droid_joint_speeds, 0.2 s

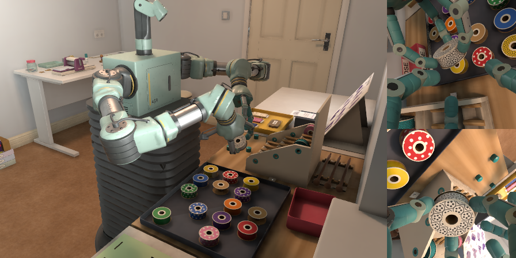R joints 79 41 -70 108 128 -81 -20, 471 -51 159, -2 65 -76, -28 73 63, 48, tips 0 -32 146, 28 16 146, -28 16 146. L joints 84 42 -74 135 86 -73 128, 447 20 190, 40 -63 -67, -92 -29 -27, 52, tips 0 53 147, 21 -12 147, -21 -12 147. Torso joints 232. Base. Camera 862 -910 594, -51 77 -39, 83 55 1

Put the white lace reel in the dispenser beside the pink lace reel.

[-0.05, -0.10, 0.05, -0.02, -0.05, 0.13, 0.00, 0.76, 0.000, 0.000, 0.000, 0.005, -0.004, 0.000, 0.000, 0.000, 0.000, -0.10, -0.13, -0.05, -0.08, -0.17, -0.01, 0.03, 0.64, 0.000, 0.000, 0.000, 0.000, 0.000, 0.000, 0.000, 0.000, 0.000, 0.000, 0.000, 0.000, 0.00]
